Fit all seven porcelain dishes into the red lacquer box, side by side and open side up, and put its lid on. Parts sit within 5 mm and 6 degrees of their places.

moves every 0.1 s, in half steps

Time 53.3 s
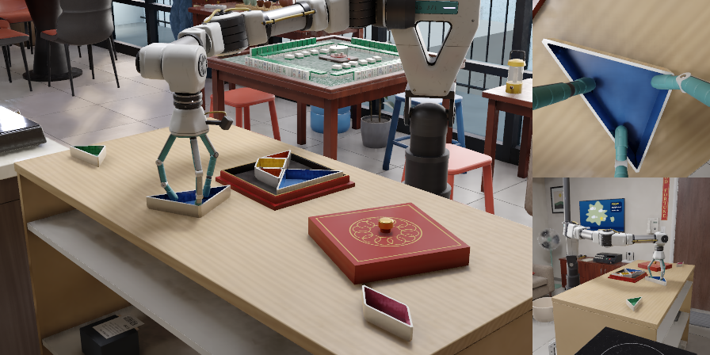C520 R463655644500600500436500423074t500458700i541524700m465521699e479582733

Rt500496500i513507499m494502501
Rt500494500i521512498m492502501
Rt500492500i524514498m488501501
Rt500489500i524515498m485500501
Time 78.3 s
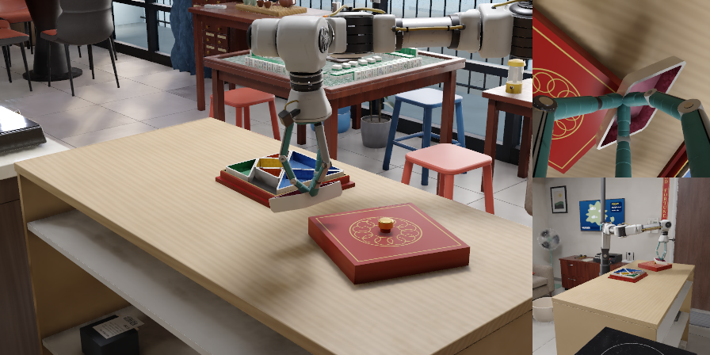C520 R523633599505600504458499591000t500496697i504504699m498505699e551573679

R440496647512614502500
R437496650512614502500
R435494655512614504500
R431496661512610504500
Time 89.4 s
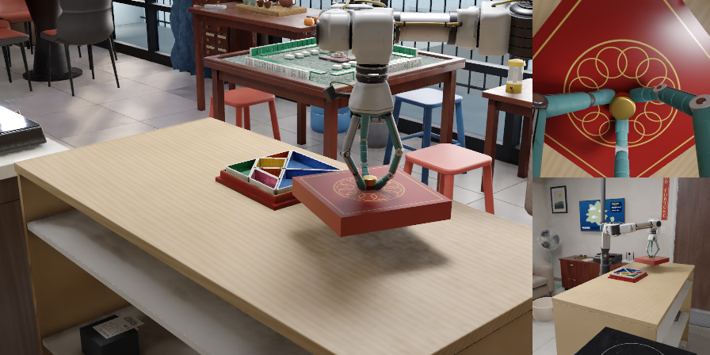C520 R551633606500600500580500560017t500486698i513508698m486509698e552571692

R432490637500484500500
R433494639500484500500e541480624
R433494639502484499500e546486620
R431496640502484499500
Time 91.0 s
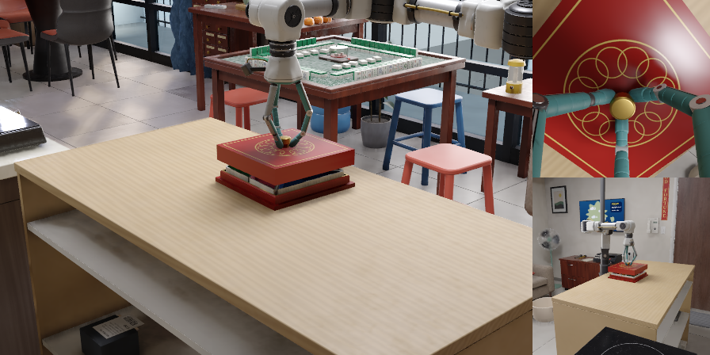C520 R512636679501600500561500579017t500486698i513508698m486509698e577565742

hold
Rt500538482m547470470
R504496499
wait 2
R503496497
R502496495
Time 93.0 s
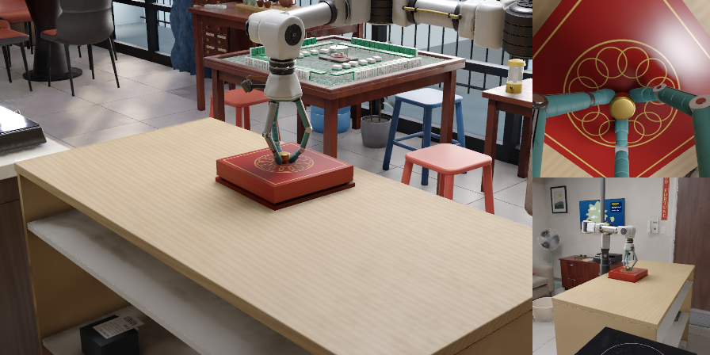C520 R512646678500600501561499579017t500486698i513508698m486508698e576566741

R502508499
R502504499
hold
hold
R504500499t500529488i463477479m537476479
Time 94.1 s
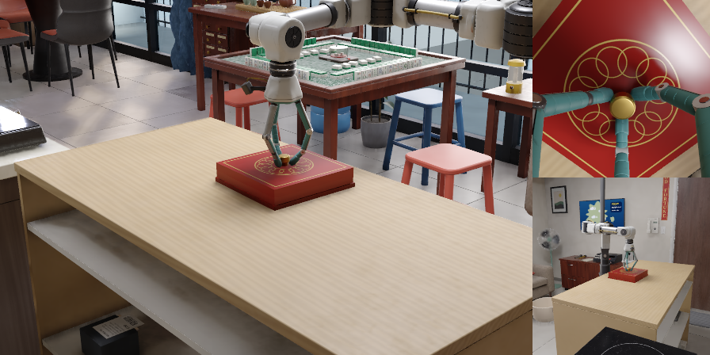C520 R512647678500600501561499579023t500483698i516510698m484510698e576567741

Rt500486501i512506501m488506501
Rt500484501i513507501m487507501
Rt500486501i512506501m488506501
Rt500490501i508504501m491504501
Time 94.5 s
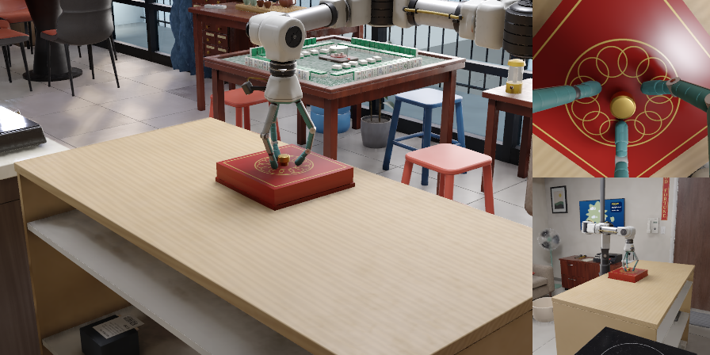C520 R512647678500600501561499579053t500467699i528516699m472516698e576567741

R503500501t500497501i503501501m497501501
Rt500509499i488493498m512493498
R503500501t500526493i468482489m532482490
R503494501t500540486i453473478m547473479
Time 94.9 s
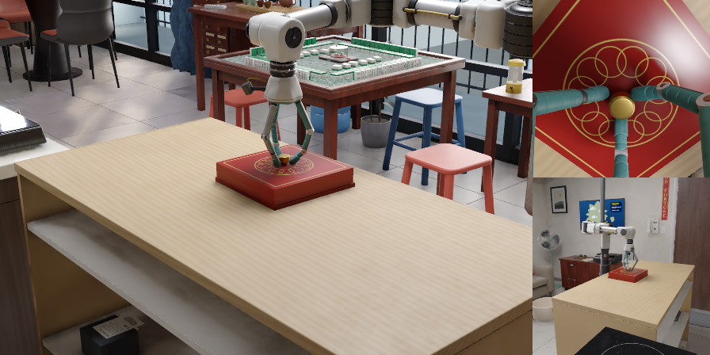C520 R512647678500600501561499579021t500482695i515508695m485508696e576567741

R502472499t500492503i511506504m489506504
R504444499t500484505i516510505m485510505
R510414498t500481506i518511505m483511505
R521394498t500494501i507505501m493504501e503484501
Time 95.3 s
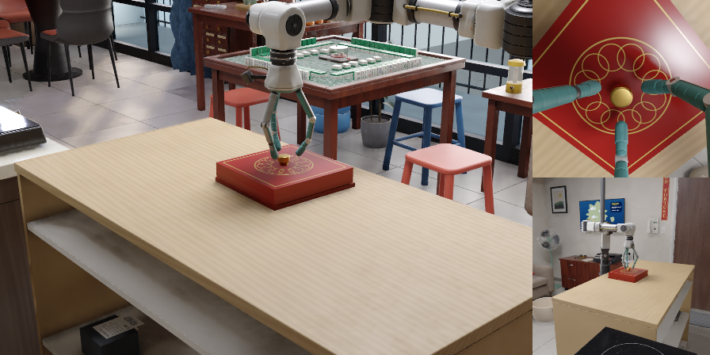C520 R513638678500600501561499579056t500466701i530517700m470517701e576565742

R538386498t500502499i499500499m501499499e506484504
R553390498i496498499m504498499e513486512
R560404500e519476516
R561424502e524458516
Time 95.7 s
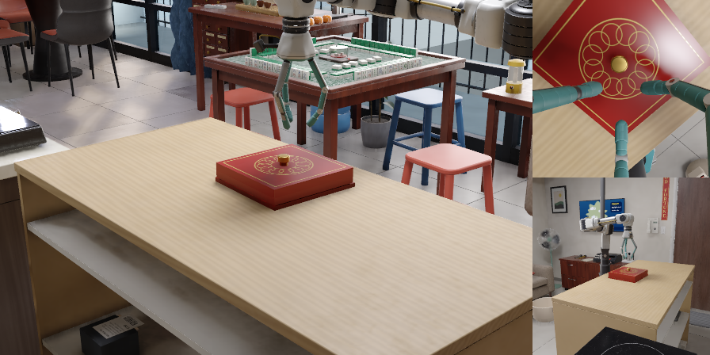C520 R520622678500600501561500579049t500469699i527516699m473516700e579562744

R545450499e516462509
Re507474501
hold
hold
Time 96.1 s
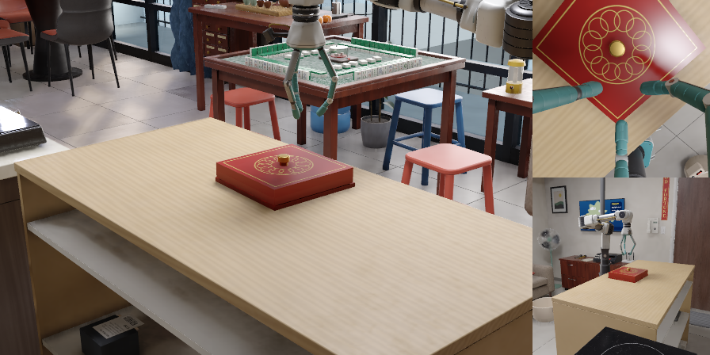C520 R525617678500600501561499579049t500469699i526516699m474516700e582557746

hold
hold
hold
hold
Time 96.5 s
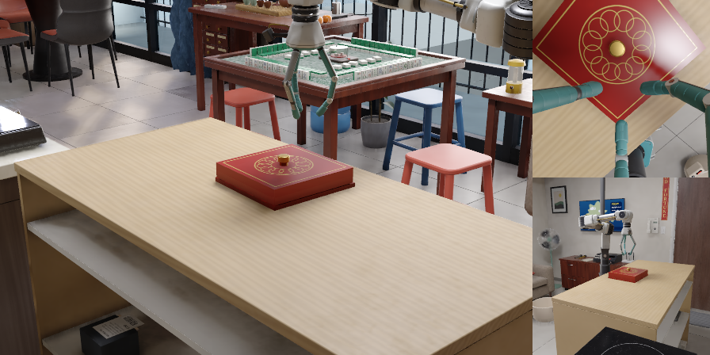C520 R524617678500600501561499579049t500469699i526516699m474516700e582557746

hold
hold
hold
hold
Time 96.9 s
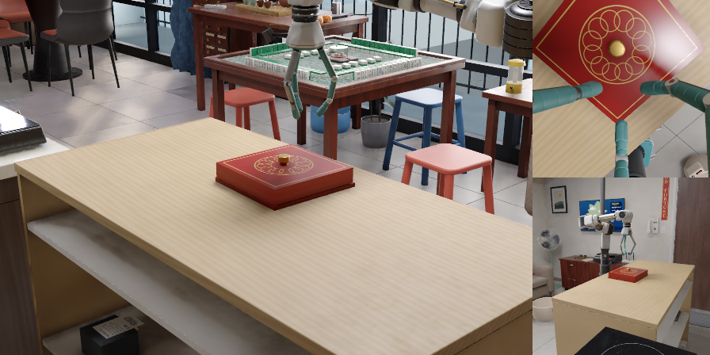C520 R524617678500600501561499579049t500469699i526516699m474516700e582557746

done
